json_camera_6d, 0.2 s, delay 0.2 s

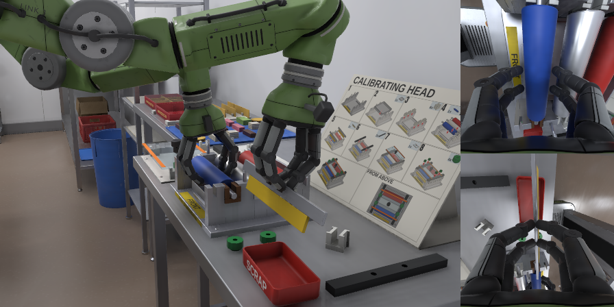R 75 42 728, -19 96 19, -91 -10 -40, 0, tips 19 -9 146, 18 5 145, -18 5 145, -18 -10 145. L -42 40 1014, 15 93 33, 92 -26 31, 46, tips 19 31 147, 18 -31 146, -18 -31 146, -18 31 146. Base. Camera 381, 0 -96 -27
{"right": {"position": [0.075, 0.042, 0.728], "rotation": [0.368, 0.253, -0.895, -0.910, -0.102, -0.403], "gripper": 0.000, "thumb": [0.019, -0.009, 0.146], "index": [0.018, 0.005, 0.145], "middle": [-0.018, 0.005, 0.145], "ring": [-0.018, -0.010, 0.145]}, "left": {"position": [-0.042, 0.040, 1.014], "rotation": [-0.372, -0.251, 0.894, 0.916, -0.259, 0.308], "gripper": 0.046, "thumb": [0.019, 0.031, 0.147], "index": [0.018, -0.031, 0.146], "middle": [-0.018, -0.031, 0.146], "ring": [-0.018, 0.031, 0.146]}, "base": [0.000, 0.000, 0.000]}

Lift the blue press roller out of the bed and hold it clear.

{"right": {"position": [0.075, 0.041, 0.729], "rotation": [0.368, 0.249, -0.896, -0.910, -0.101, -0.402], "gripper": 0.000, "thumb": [0.019, 0.017, 0.130], "index": [0.018, -0.028, 0.121], "middle": [-0.018, -0.028, 0.122], "ring": [-0.018, 0.025, 0.122]}, "left": {"position": [-0.041, 0.044, 1.015], "rotation": [-0.372, -0.248, 0.895, 0.915, -0.263, 0.307], "gripper": 0.023, "thumb": [0.019, 0.017, 0.144], "index": [0.018, -0.014, 0.142], "middle": [-0.018, -0.014, 0.143], "ring": [-0.018, 0.014, 0.142]}, "base": [0.000, 0.000, 0.000]}
